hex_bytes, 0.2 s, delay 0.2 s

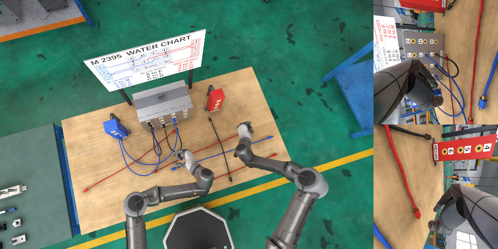R 388 1288 299, 69 65 33, -44 1 90, 14, tips 15 30 134, 16 72 136, 7 47 80, -11 43 71. L -51 1225 113, -77 64 -1, 1 0 -100, 13, tips 15 -30 134, 17 -72 135, 7 -47 80, -11 -43 71. Base. Camera 1350, 1 97 24, 100 -1 0

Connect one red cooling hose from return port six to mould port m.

8067FD7FF800800800DE18008008008008008008008008008008008007FF8047FC800800800DF8800800800800800800800800800800800800800800800
